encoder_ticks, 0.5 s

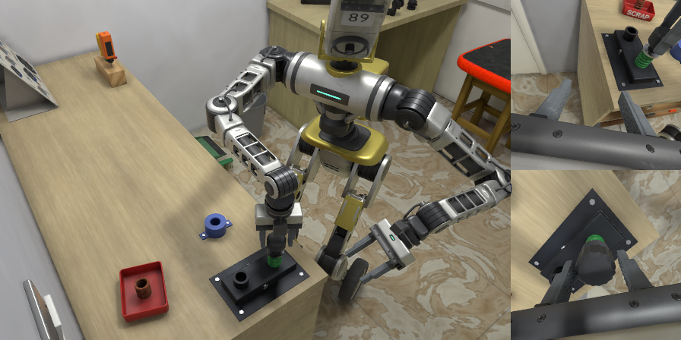R joints 87 -2 -91 67 -92 88 -150, 472 66 121, 0 0 -100, -62 78 0, 59. L joints -17 59 11 125 -104 48 -19, 422 268 125, 63 -51 -58, -63 -78 0, 68. Torso joints 320. Base. Camera 1056 386 961, -62 -41 -67, -56 83 1
3042,2030,1014,2805,1001,3051,338,59,1854,2720,2174,3475,868,2591,1835,68,320,0,0,2048

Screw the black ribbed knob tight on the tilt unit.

3043,2030,1012,2805,1003,3050,152,59,1854,2720,2174,3475,868,2591,1835,68,320,0,0,2048
